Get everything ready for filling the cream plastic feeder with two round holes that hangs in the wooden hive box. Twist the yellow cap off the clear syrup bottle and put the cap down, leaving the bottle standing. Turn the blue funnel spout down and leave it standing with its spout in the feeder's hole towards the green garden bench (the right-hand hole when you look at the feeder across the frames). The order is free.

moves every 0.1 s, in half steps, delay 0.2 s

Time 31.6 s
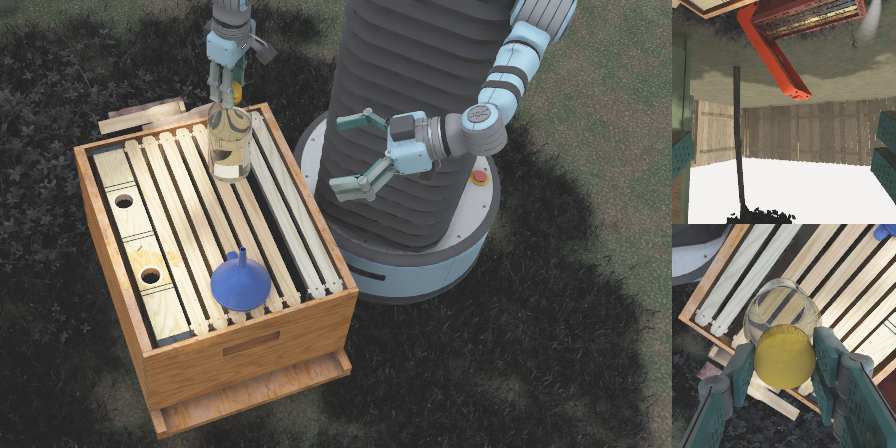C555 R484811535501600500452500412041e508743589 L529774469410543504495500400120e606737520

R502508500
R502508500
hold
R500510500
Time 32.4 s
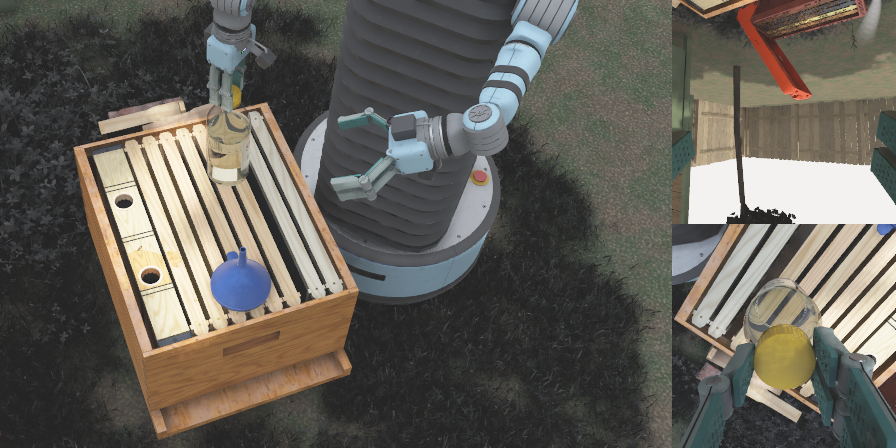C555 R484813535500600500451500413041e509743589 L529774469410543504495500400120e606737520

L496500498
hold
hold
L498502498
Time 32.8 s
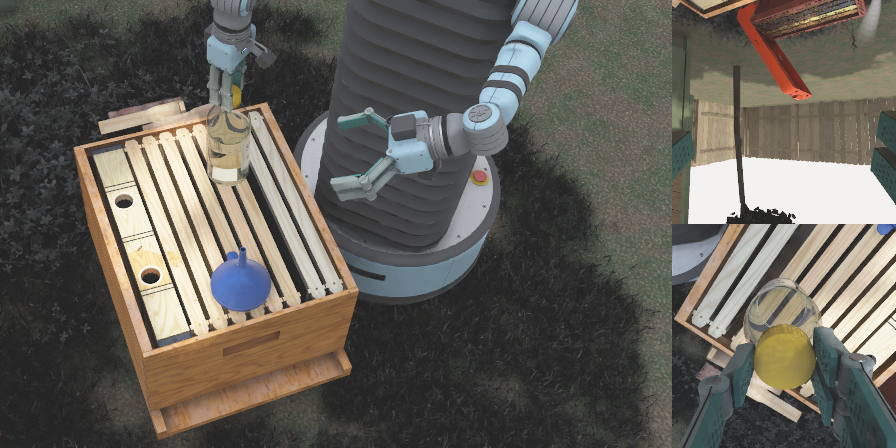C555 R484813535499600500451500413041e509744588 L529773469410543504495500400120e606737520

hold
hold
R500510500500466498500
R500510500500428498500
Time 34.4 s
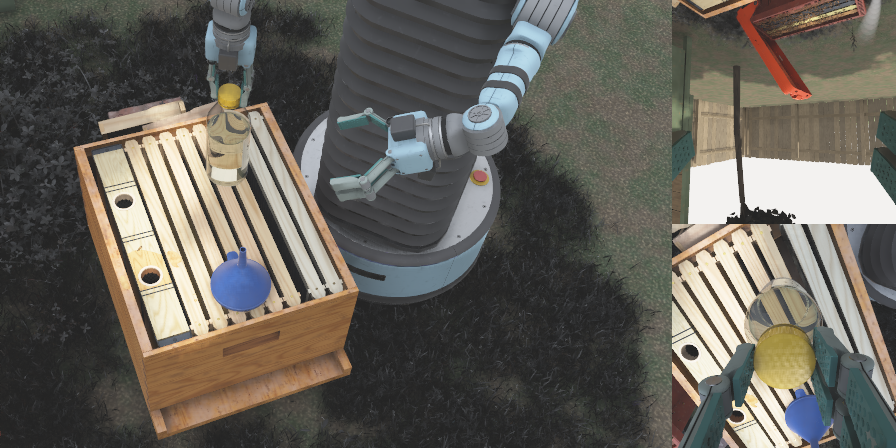C555 R484813535500600501600500504041e508743588 L529774469410543504495500400120e606737519

R500510500498396500500
R500510498498394500500
R500510498498392500500
R502512498498390500500
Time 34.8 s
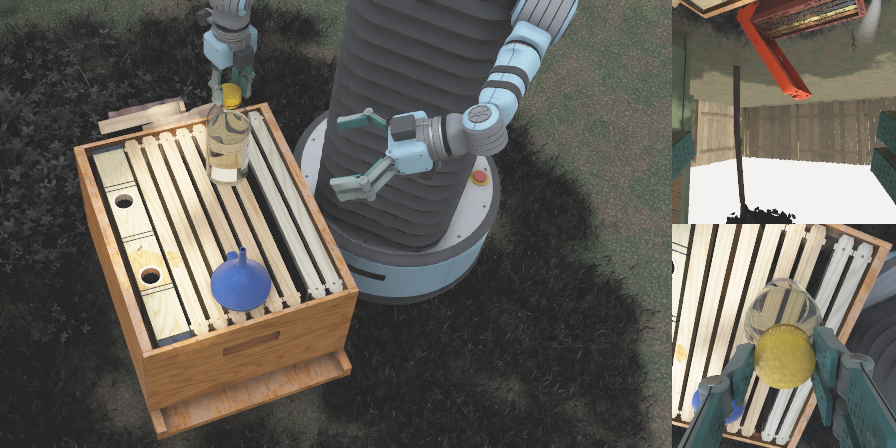C555 R484813536500600501568499574041e508743588 L529774469410543504495500400120e606737519

R502512498498394500500
R502512498498394500500
R502512498498392498500
R502512498498396498500
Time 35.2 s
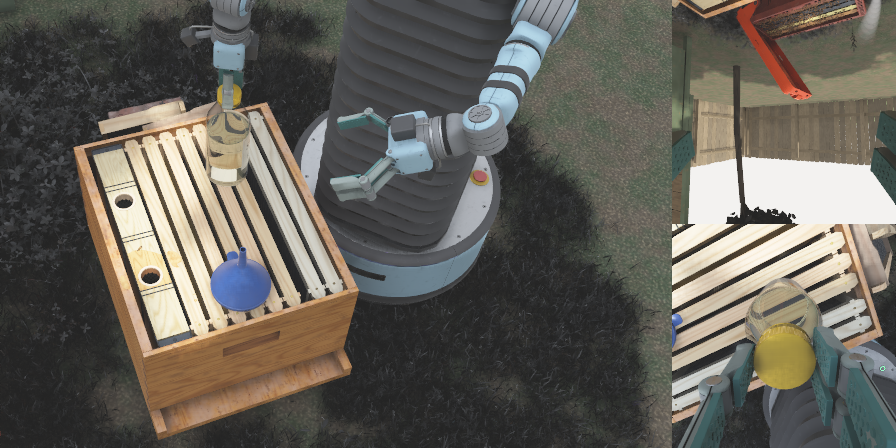C555 R483813535500600501494499600041e508743588 L529774469410543504495500400120e606737519

R502512498498402498500
R502508498498414498500
R502496498498448498500
R502486500
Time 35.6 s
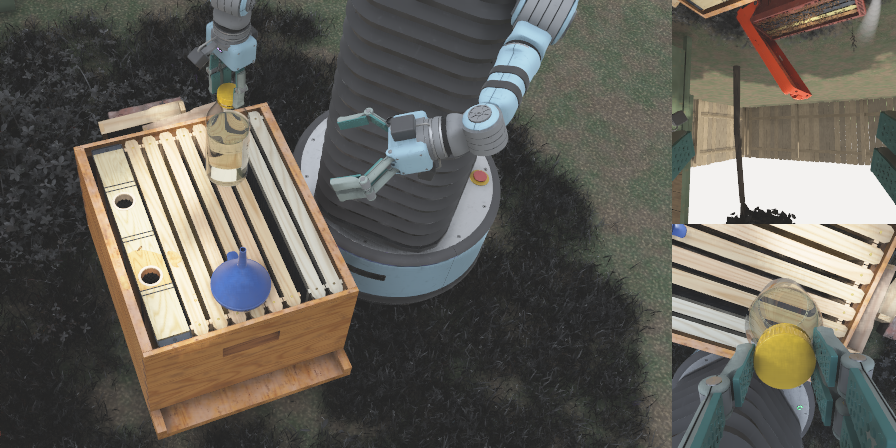C555 R483813535499600501428499569041e509744588 L529774469410543504495500400120e606737519

R500486500
hold
hold
R502498500
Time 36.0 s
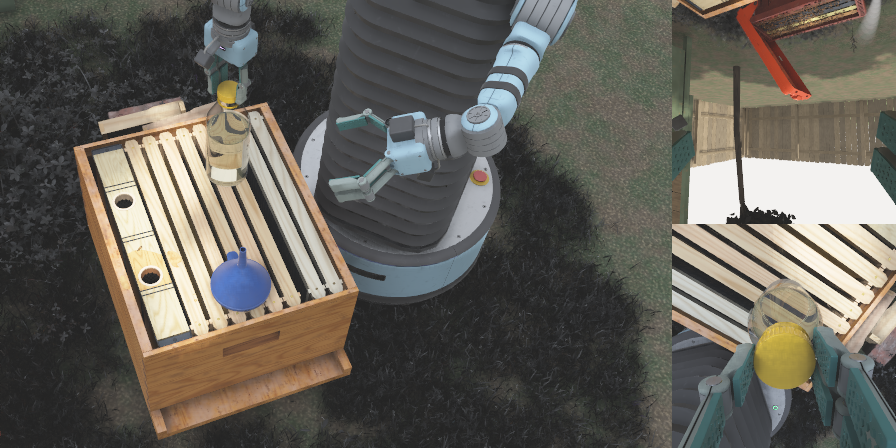C555 R483811535500600500418500558041e508743589 L528774469410543504495500400120e606737519

hold
hold
R500492500 L504498500512498502500
R498482494 L510496502524494504460
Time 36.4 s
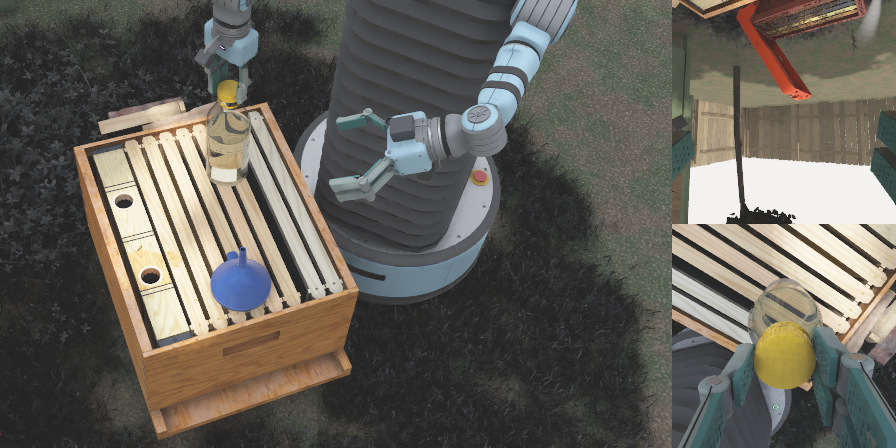C555 R484811535500600500418500558041e508743589 L528774469410543504495500400120e606737519

R492474476502502498500 L516494502540492506460
R485466454502504494500 L522490502554490509460
R481474426502506492500 L524486500562488509460
R479480404502508494500 L528484496566488509460
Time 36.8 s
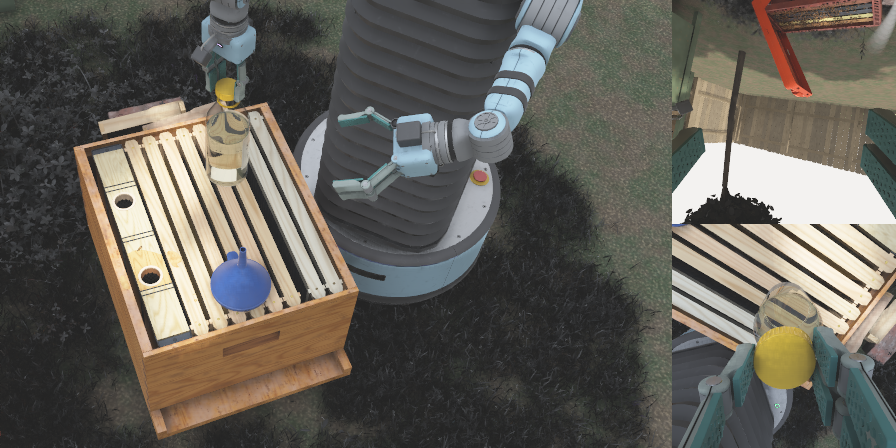C555 R482806532501600501419501559041e507743587 L531773469408539510500523403101e608736517

R481490392502508500500 L530480492566488511465
R487502390498506504500 L534474488566488511500
R495506406496502508500 L536470486566490511500
R501504426494500510500 L538466482568490511500
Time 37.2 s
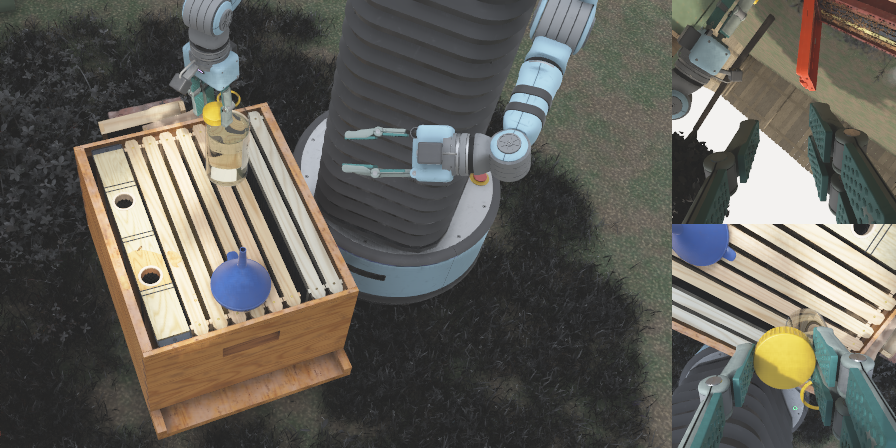C555 R478803511506600503422502563041e503738565 L537769468405525516505566425036e612735512

R501502456494500508500 L542462478568490513500
R500500480 L544460475566492513500
R498500494 L542462476560492513500
L536466478550494513500
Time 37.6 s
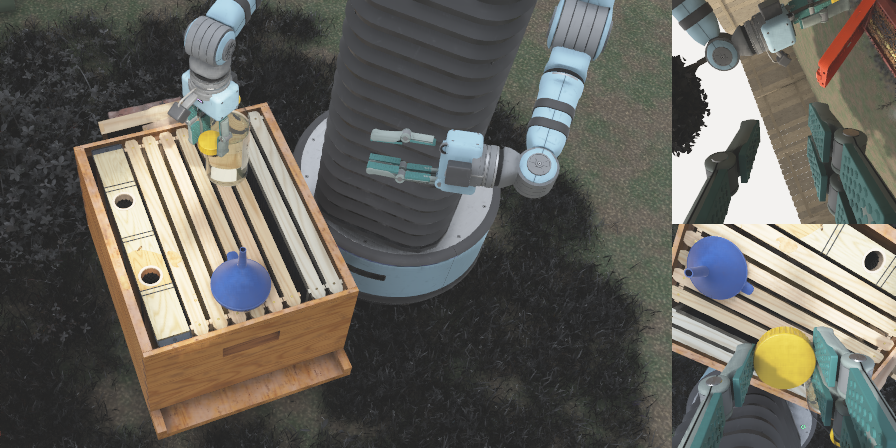C555 R478804498501600501423500563041e504730549 L546761463402508517502595468036e617732507

R500500500 L524476484532496510500
L514488492516498506500
L504496498
L500498500
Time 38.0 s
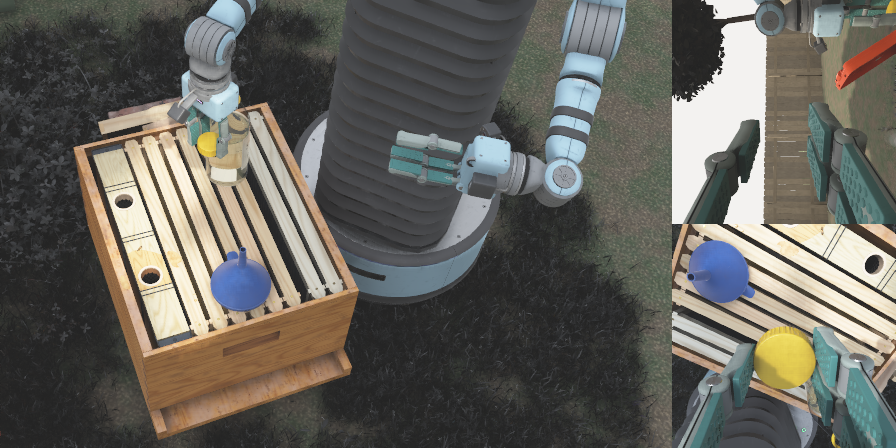C555 R478804498501600500423500563041e504729549 L553755459401496513495600499036e621730503

hold
hold
hold
hold
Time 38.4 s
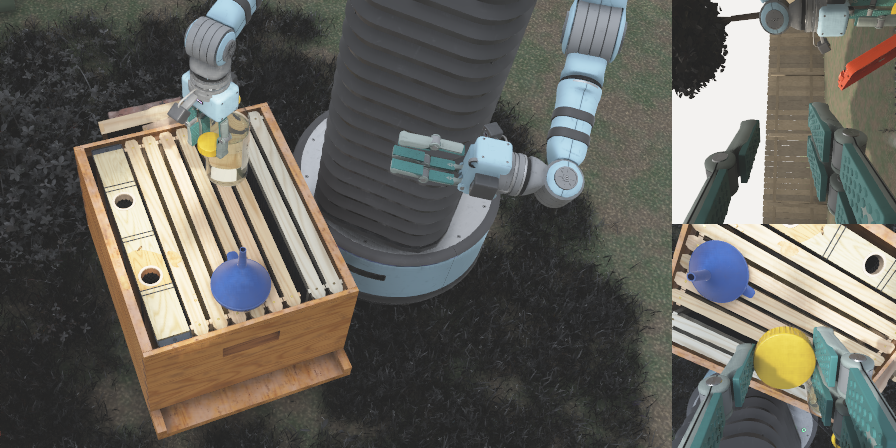C555 R478804498501600500423500563041e504729549 L553755459401495513495600500036e622730503

R500500498 L502500504
hold
hold
L500498500
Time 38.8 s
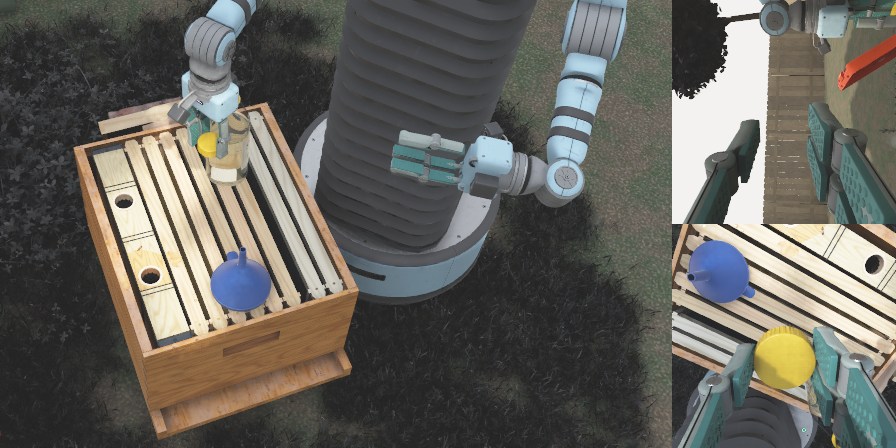C555 R478804497501600500423500563041e504729549 L553755459401495513495600500036e622730503

hold
L500500500
R498506502 L500504500e500504498
R498514500e500516502 L500512500e500512498
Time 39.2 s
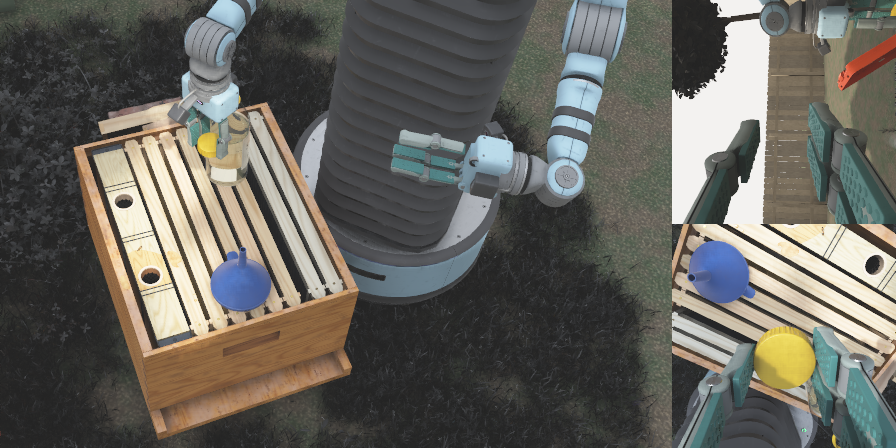C555 R478804497501600500423500563041e504729549 L553755459401495513495600500036e622730504

R500522500e502526502 L500524500e500524500
R500530500e502536502 L500532500e500534500
R500540500e502540500 L500540500e500538498
R500548500e500540498 L500548500e496536494
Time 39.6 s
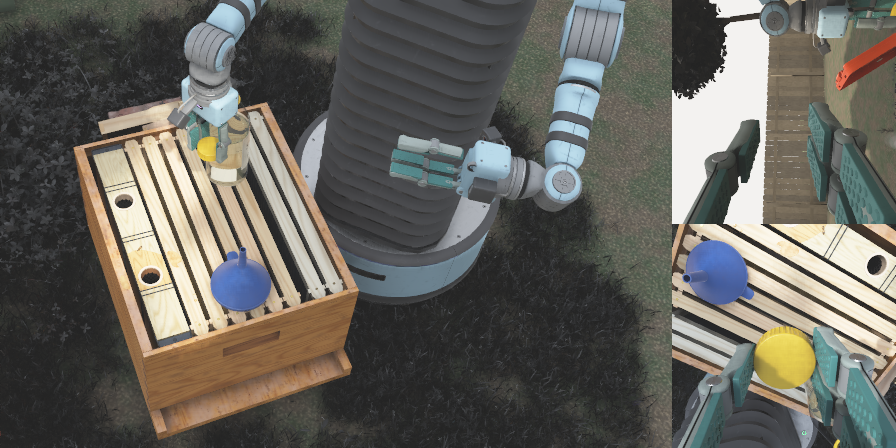C555 R478808498500600500423500563041e504732549 L553759459401495513495600500036e622733503

R500550500e500538496 L500550500e494530488
R500544498e502540498 L500546500e496534492
R500540498e502542500 L500540498e500540500
R500538500e502544502 L500538500e502544502
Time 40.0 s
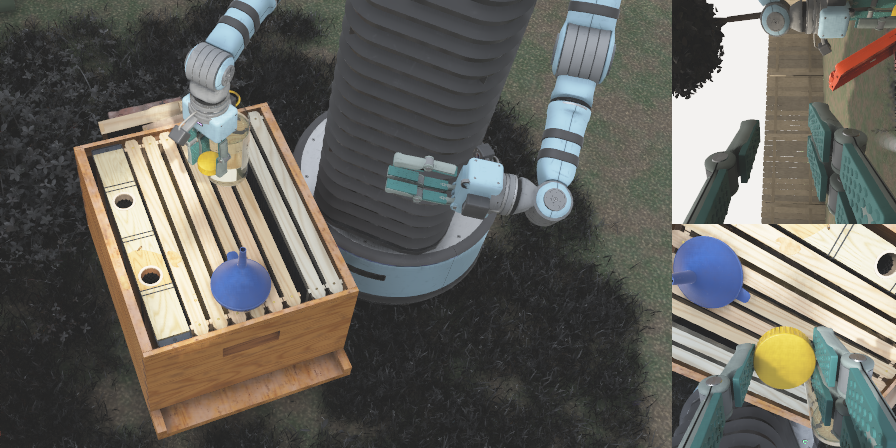C555 R478819498501600500422500563041e504740548 L553769459401494514494600500036e621740502

R500540500e502542502 L500540500e500542500
R500542500e500542500 L500542500e500540498
R500540500e502544502 L500540500e500542500
R500540500e502542502 L500540500e500542500
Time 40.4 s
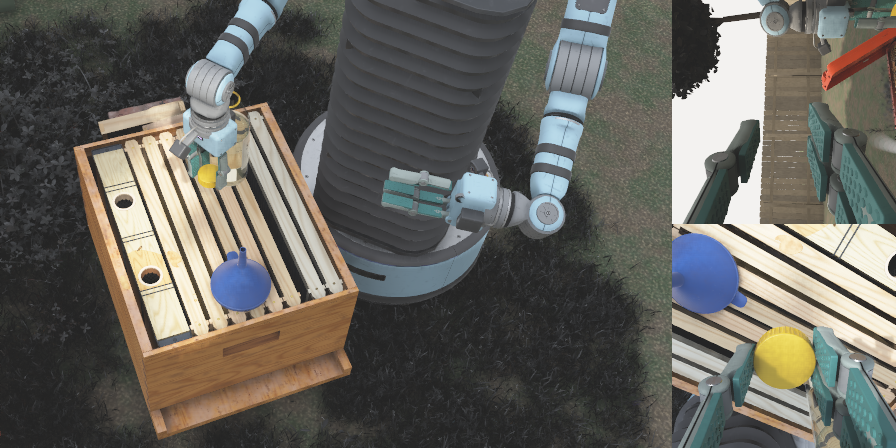C555 R478828498500600500423500563041e504749548 L553778459401495514494600500036e621749502

R500538500e500542502 L500538500e500540500
R500540500e500542500 L500540500e500540498
R500544500e500542500 L500544500e500540498
R498540500e500544502 L500540500e500544502
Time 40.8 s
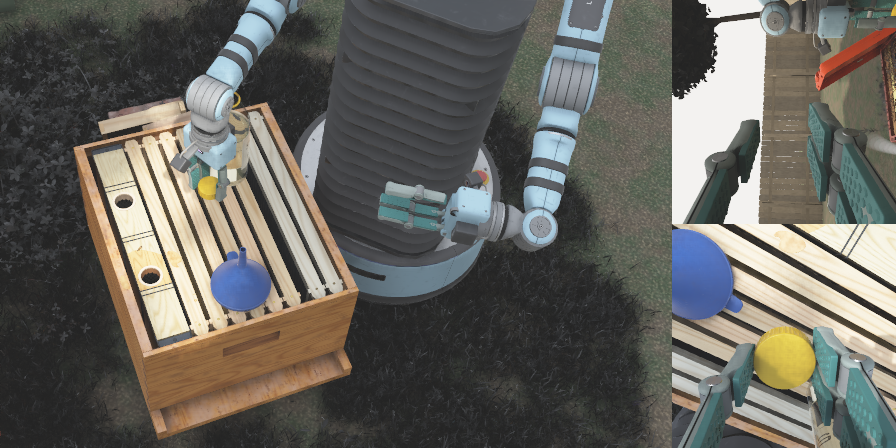C555 R478837498500600500422500563041e504758548 L553787459401495514494600500036e621758502

R500538500e502544502 L500538500e502542502
R500540500e502542500 L500540500e500540500
R500542500e502542500 L500544500e498538498
R500542500e502544500 L500542500e500542500
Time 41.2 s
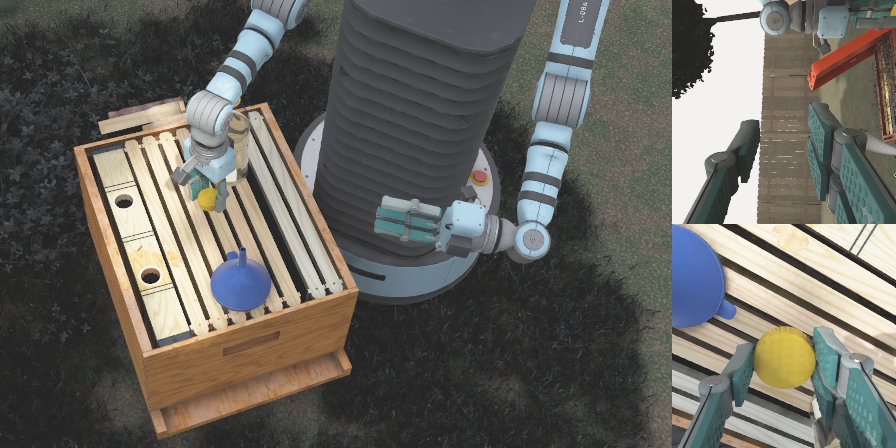C555 R478846498501600500423500563041e504767548 L553796459401495514495600500036e621768502

R500542500e502544502 L500540500e502544502
R500540500e502542500 L500542500e500542500
R500542500e500542500 L500544500e500540498
R500542500e502542500 L500542500e500542500
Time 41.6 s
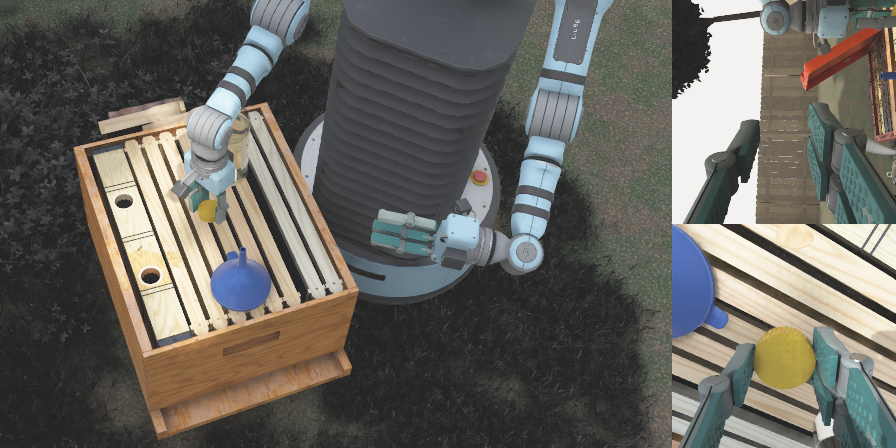C555 R478855498500600500423500563041e504776548 L553805459401495514495600500036e621777502

R500538500e502544504 L500536500e504548506
R500528500e502548508 L500528502e508554514
R500518500e502532506 L502518500e506536510
hold
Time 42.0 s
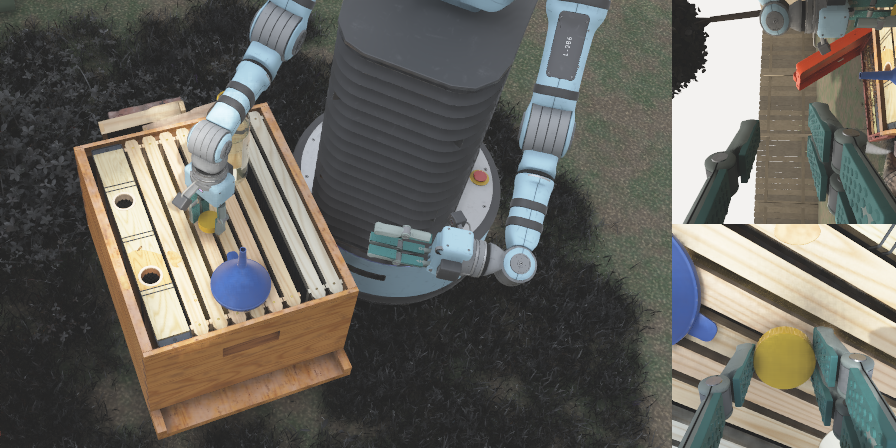C555 R478864498500600500423500563041e504786548 L553814459401495513495600500036e621786502

hold
L500500502
hold
hold
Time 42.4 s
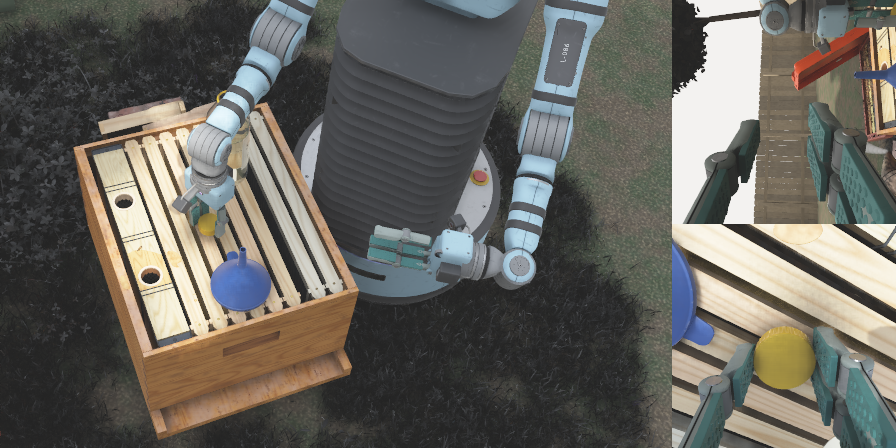C555 R478865498501600500423500563041e504790549 L553815459401495513495600500036e622791504

R500508500
R500518500
R500522500
R500522500498500502516
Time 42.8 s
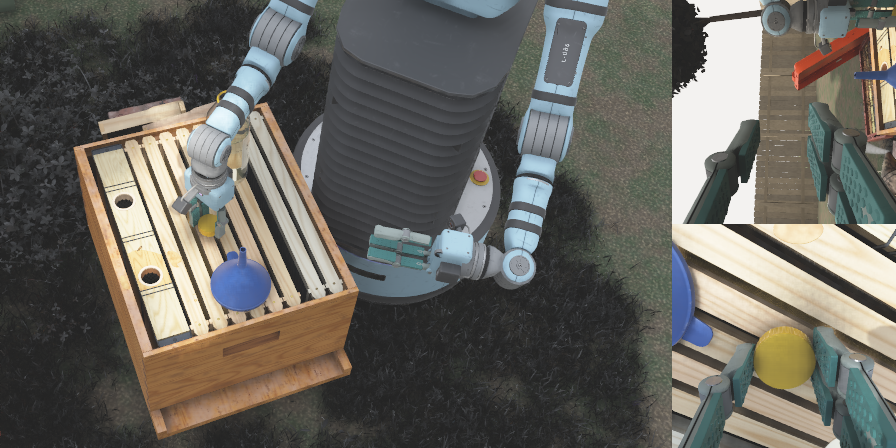C555 R478866498501600500422500563041e504790548 L553816459401495513495600500036e622791504

R500514500
hold
hold
hold
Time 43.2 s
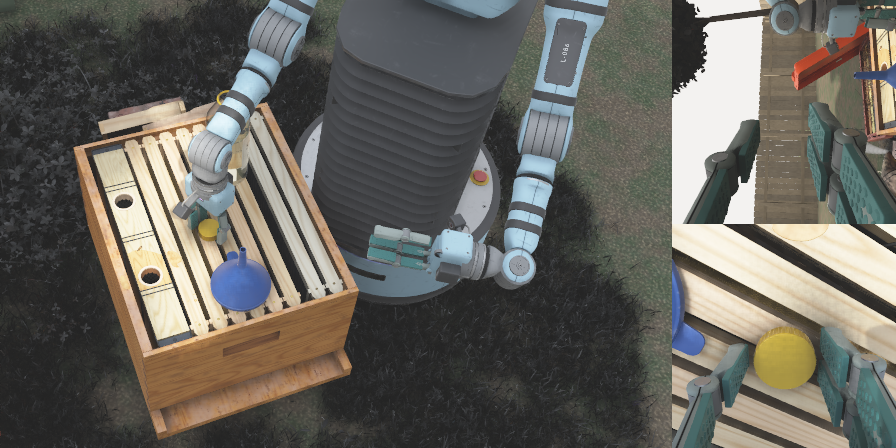C555 R478870498500600500422500563058e503788546 L553816459401495513495600500036e622791504

R500490500
R500478498500500500492
R510460492500498500500
R520444480500496500500
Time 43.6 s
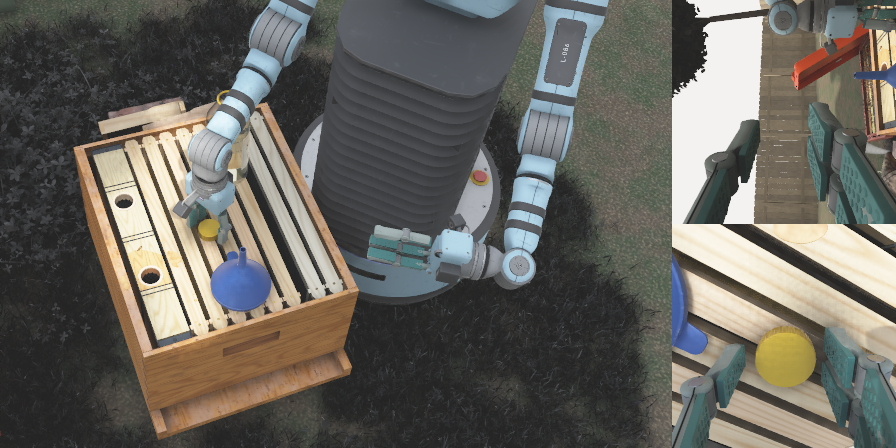C555 R478868497500600500422500563058e504789547 L553816459401495513495600500036e622791504

R538434464500492502500
R551430449498490504500
R559426441494490504500
R559426439492490504500
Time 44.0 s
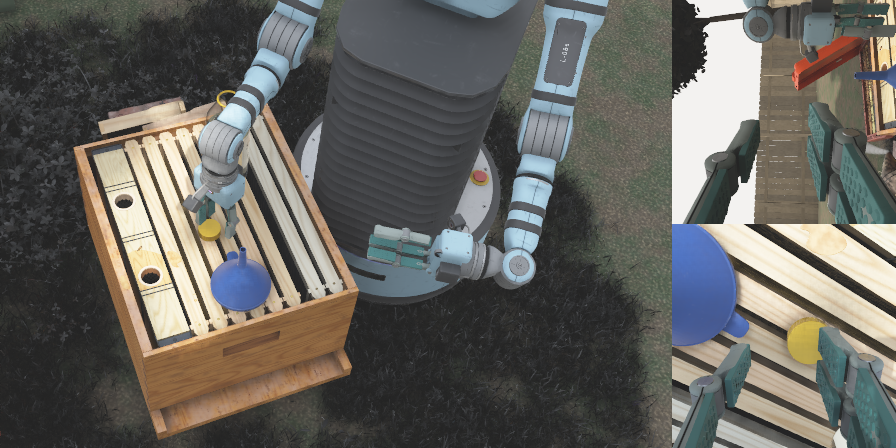C555 R483856492498600498420500560050e507791548 L553816459401495513495600500036e622791504

R551424435488492508500
R539424436486496510500
R525436446486500508500
R513450458486502506500
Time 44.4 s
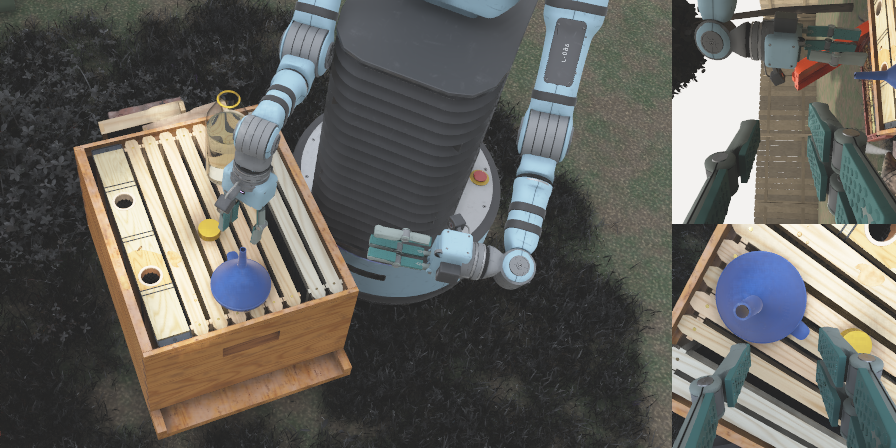C555 R495840478493599491416499555050e517789541 L553816459401494513494600500036e622791504

R506472478490502504500
R502490492496500502500
hold
hold
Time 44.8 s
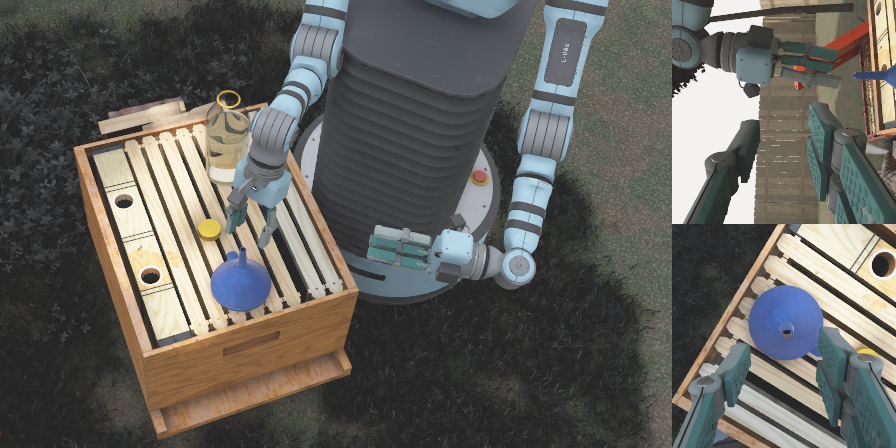C555 R498831471489598483417500556050e522786537 L553816459401495513495600500036e622791504

R498510498
R496524496
R494544496
R492556494
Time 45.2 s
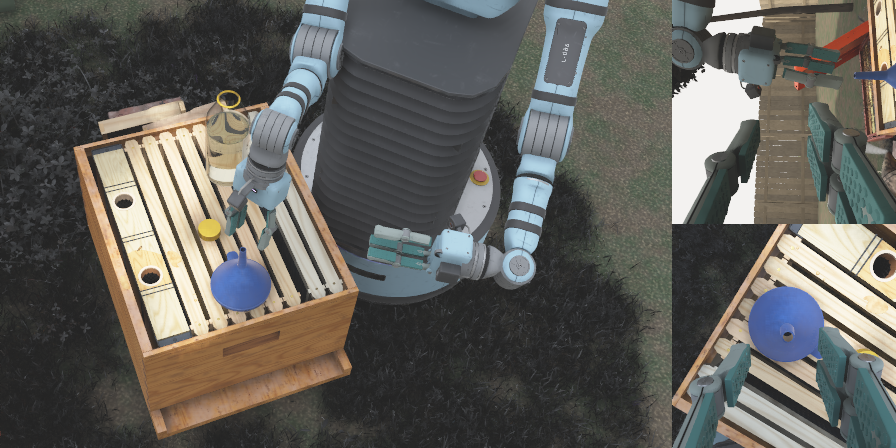C555 R497833471489598483417500556050e522786537 L553816459401495513495600500036e622791504

R492560492
R492558494
R494542498
R496522498
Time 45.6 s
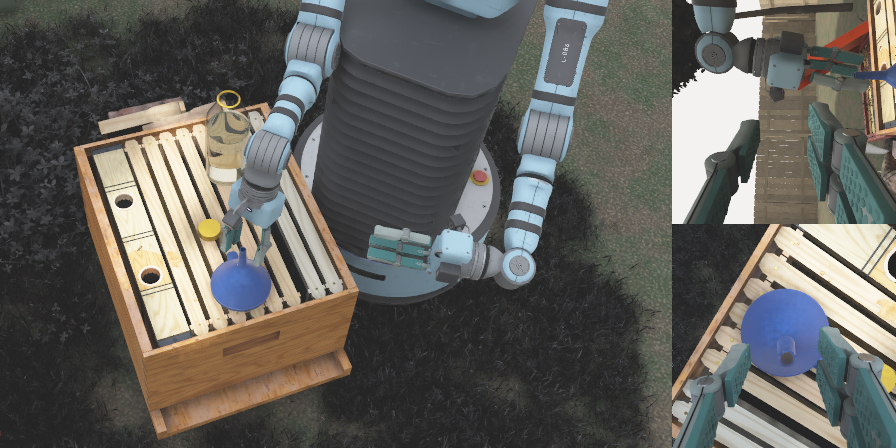C555 R496845469489598484417500556050e519785537 L553816459401495513495600500036e622791504

hold
hold
R500500500
R500502500500500500460
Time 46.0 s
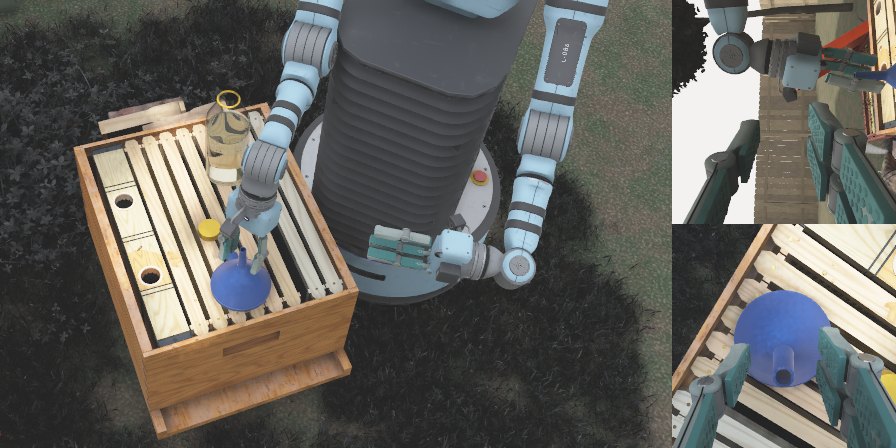C555 R495849469489598483417500556050e518783536 L553816459401495513495600500036e622791504

R500500500500500500460
R500500500500500500460
R500500500500500500462
hold
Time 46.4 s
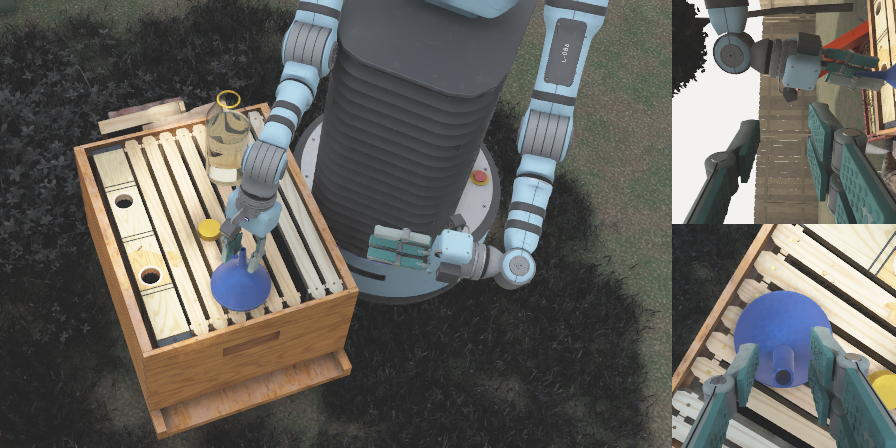C555 R495849469489598483417500556029e518783536 L553816459401495513495600500036e622791504

hold
hold
hold
R500488500
